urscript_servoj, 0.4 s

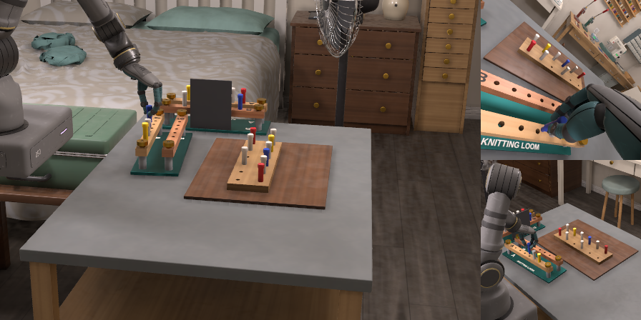R joints 10 21 62 131 -74 56 126, 361 198 117, 0 0 -100, 92 -39 0, 4, tips 13 32 105, 18 48 105, 3 49 105. Torso joints 515. Base. Camera 834 -1588 662, -13 93 -34, 99 15 2
servoj([0.1693, 0.3690, 1.0822, 2.2819, -1.2895, 0.9857, 2.1984])
rq_move(242)
set_thumb([0.013, 0.032, 0.105])
set_index([0.018, 0.048, 0.105])
set_middle([0.003, 0.049, 0.105])
set_torso([0.515])
set_base([0.000, 0.000, 0.0000])

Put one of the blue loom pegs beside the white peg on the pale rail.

servoj([0.1443, 0.3950, 1.0626, 2.2778, -1.3138, 0.9948, 2.2219])
rq_move(255)
set_thumb([0.013, 0.038, 0.103])
set_index([0.018, 0.044, 0.104])
set_middle([0.003, 0.046, 0.104])
set_base([0.000, 0.000, 0.0001])
